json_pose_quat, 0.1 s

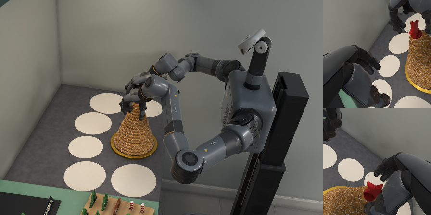R 520 -111 288, 7 3 -100, 100 0 7, 60, tips 16 8 124, 27 85 124, 6 85 124, -13 40 66. L 515 56 310, 0 0 -100, -87 49 0, 56, tips 17 -10 124, 27 -83 125, 6 -83 124, -13 -40 66. Base. Camera 385 1317 1233, 1 -82 -57, -99 -9 11
{"right": {"position": [0.520, -0.111, 0.288], "rotation": [0.013, 0.707, 0.706, 0.035], "gripper": 0.060, "thumb": [0.016, 0.008, 0.124], "index": [0.027, 0.085, 0.124], "middle": [0.006, 0.085, 0.124], "ring": [-0.013, 0.040, 0.066]}, "left": {"position": [0.515, 0.056, 0.310], "rotation": [0.001, -0.504, 0.864, 0.000], "gripper": 0.056, "thumb": [0.017, -0.010, 0.124], "index": [0.027, -0.083, 0.125], "middle": [0.006, -0.083, 0.124], "ring": [-0.013, -0.040, 0.066]}, "base": [0.000, 0.000, 0.000]}

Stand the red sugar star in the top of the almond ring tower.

{"right": {"position": [0.520, -0.111, 0.293], "rotation": [0.017, 0.707, 0.706, 0.034], "thumb": [0.017, 0.008, 0.124]}, "left": {"position": [0.514, 0.056, 0.311], "gripper": 0.057, "thumb": [0.016, -0.011, 0.124]}}
